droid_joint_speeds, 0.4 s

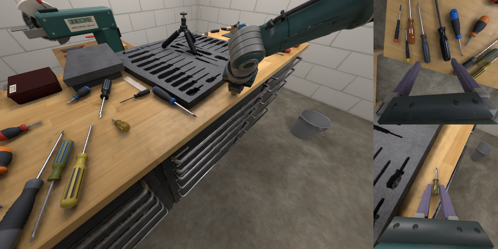R joints 36 61 -72 92 22 -75 -63, 328 -451 23, 24 -60 -76, -93 -37 1, 20. L joints 54 53 -53 86 68 -91 -130, 388 298 124, 8 -3 -100, 42 -91 6, 80. Torso joints 741. Camera 157 -53 283, 48 -44 -76, -68 -74 0

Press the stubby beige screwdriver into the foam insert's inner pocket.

[0.15, 0.07, 0.09, 0.17, 0.16, -0.23, -0.10, 0.82, 0.00, 0.00, 0.00, -0.01, 0.00, 0.00, 0.00, 0.00, 0.000]
